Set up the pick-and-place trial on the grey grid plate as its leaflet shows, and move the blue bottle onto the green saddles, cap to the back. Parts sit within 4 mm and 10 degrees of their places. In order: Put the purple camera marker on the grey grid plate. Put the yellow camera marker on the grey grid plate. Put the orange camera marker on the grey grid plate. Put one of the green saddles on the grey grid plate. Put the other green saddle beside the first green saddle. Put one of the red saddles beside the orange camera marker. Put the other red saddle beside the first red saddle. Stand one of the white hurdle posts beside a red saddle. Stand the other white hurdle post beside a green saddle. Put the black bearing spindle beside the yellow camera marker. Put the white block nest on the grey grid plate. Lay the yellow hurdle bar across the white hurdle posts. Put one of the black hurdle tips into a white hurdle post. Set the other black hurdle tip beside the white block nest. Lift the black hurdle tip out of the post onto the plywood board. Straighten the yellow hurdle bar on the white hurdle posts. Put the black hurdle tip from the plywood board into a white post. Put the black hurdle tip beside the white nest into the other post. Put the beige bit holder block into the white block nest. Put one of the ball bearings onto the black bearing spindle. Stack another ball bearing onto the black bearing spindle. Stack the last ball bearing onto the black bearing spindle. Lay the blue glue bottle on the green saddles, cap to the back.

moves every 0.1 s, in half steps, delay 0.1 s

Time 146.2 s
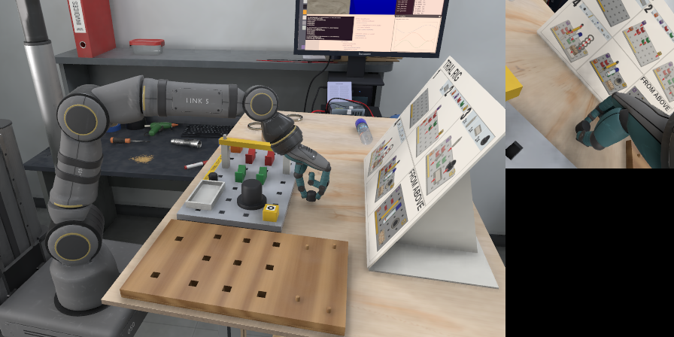C527 R530604428500600500597500477007t512525604i514552605m506538553e425559425

R501514498t503511497i501490497
R500514500
hold
hold
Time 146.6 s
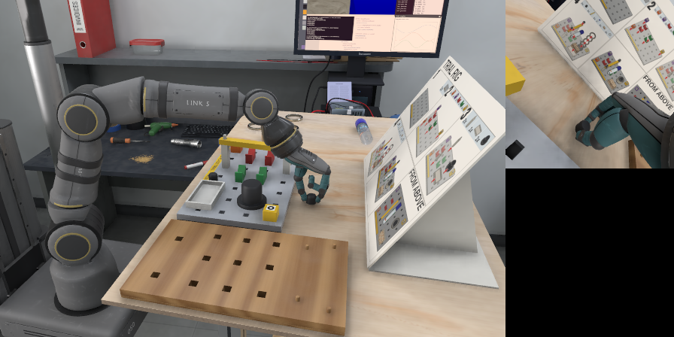C527 R530606428500600500597500477007t514525604i513552605m506538553e425559425

hold
hold
hold
hold
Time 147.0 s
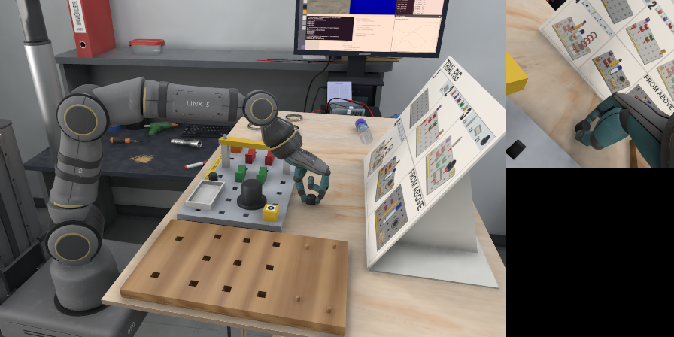C527 R530606428500600500597500477007t514525604i513552605m506538553e425559425

R499500497
hold
Rt500511497
hold
hold
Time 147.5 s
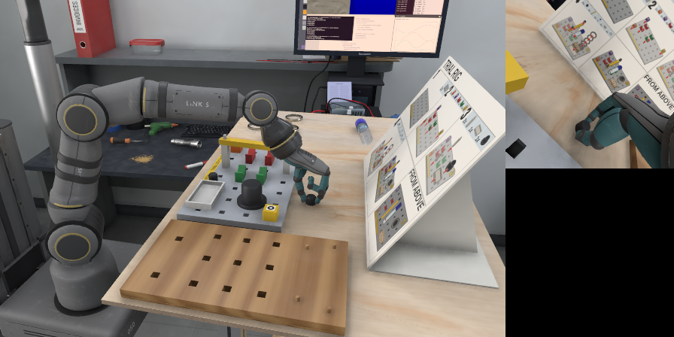C527 R529606428500600500597500477007t514525604i513552605m506538553e425559425

Rt501505499i501495499
Rt501500500i500499500
R501498498t501499500i500501500
Rt501498500i500501500
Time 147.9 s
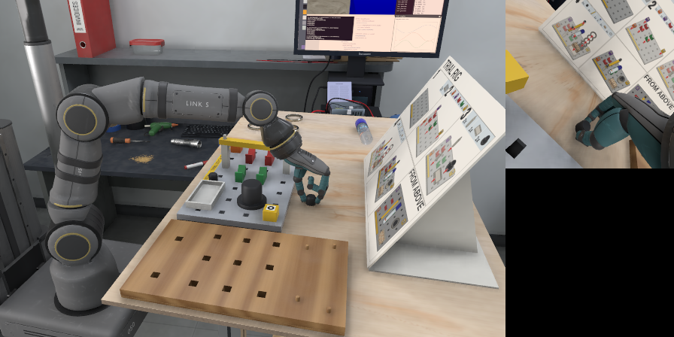C527 R529606428500600500597500477007t513525605i513553606m506538553e425559425

Rt500498500i500502500
R500498500t500497500i500503500
R500490500t500494500i500507500m500499503
R500480500t499496500m500499506
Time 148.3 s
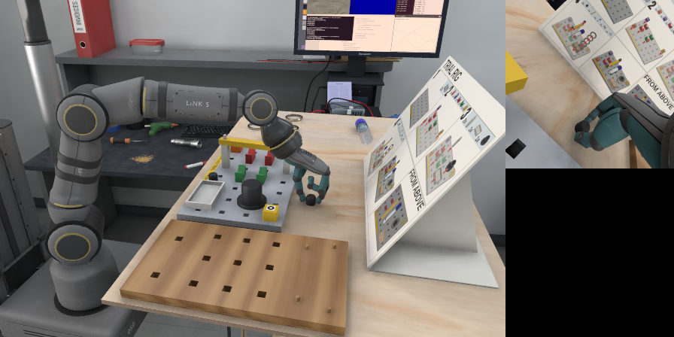C527 R530606428500600500597500477011t514522605i513555606m506538553e425559425

R501472498t499497500m500498506
R499472497m499500505
R499480497m499500504
hold
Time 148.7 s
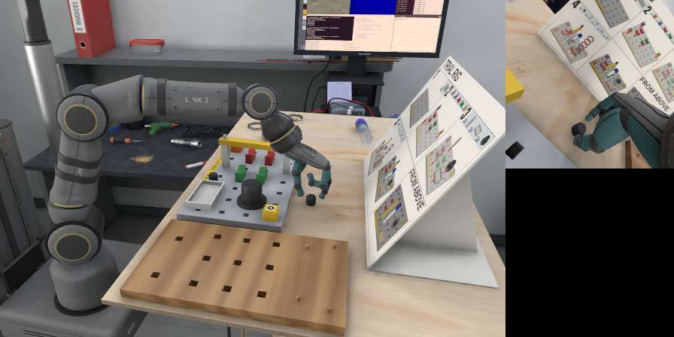C527 R529603428500600500597500477017t513518605i513561606m506536559e425559425

hold
R501498498
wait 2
Rt500499500i500501500m500500501
Rt500493501i500508501m500501508
Rt500483501i501516501m499511529
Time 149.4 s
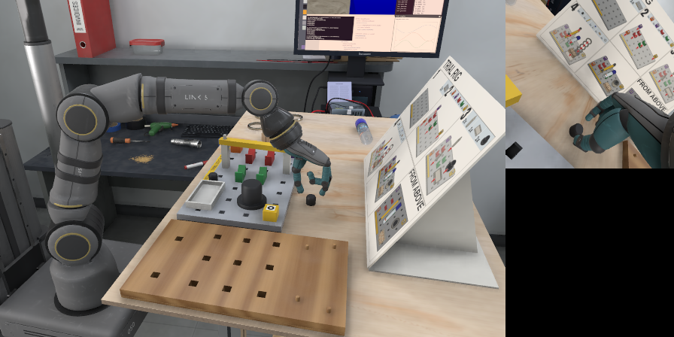C527 R529601428500600500597500477018t513518605i513561606m505536562e425559425

Rt500476499i503523499m498537541
Rt500477498i504520498m499549535
Ri504513497m500539516
Rm500522501
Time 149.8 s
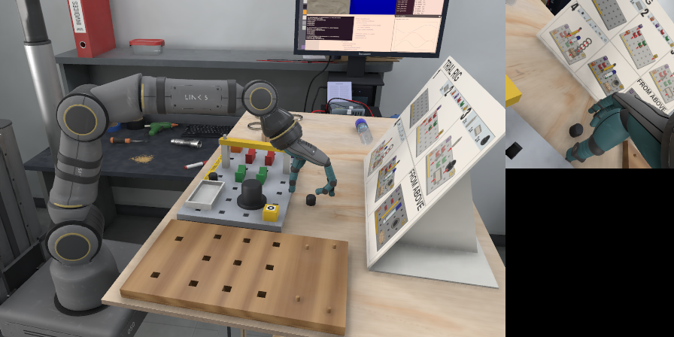C527 R529601428500600500597500477064t513497605i516584606m503564603e425559425

Rm500511499
hold
hold
hold
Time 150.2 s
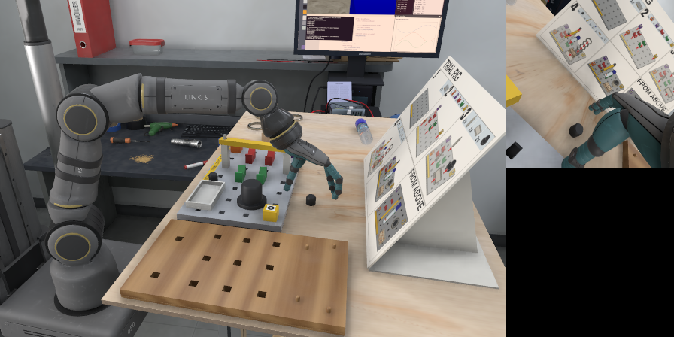C527 R529601428500600500597500477080t513489603i518586605m503588605e425559425

R501480498500488500500t500510501i500497500m500494500
R500462500500474500500t500515501i500491500m500488500
R494446504500460500500t500516501i500491500m500488500
R489442510500454500500t500513500m500488500
